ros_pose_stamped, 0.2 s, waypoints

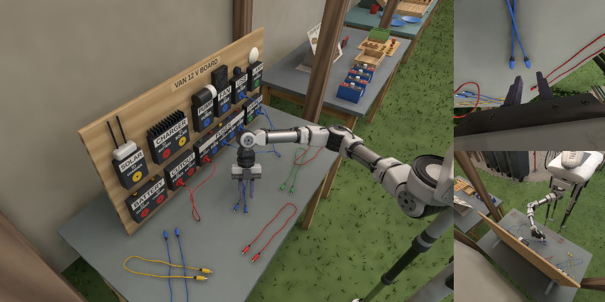R 739 149 73, -31 39 -87, -79 -61 0, 29. Base. Camera 383 732 946, 45 -58 -68, -80 -60 -1
pose: {position: {x: 0.7392, y: 0.1492, z: 0.0730}, orientation: {x: -0.868, y: 0.425, z: 0.233, w: 0.111}}
gripper: {position: 0.0293}
base: {forward: 0.0000, left: 0.0000, turn_left: 0.000}

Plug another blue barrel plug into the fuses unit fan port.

pose: {position: {x: 0.7312, y: 0.1632, z: 0.0210}, orientation: {x: -0.867, y: 0.425, z: 0.233, w: 0.112}}
base: {forward: 0.0005, left: 0.0000, turn_left: 0.000}
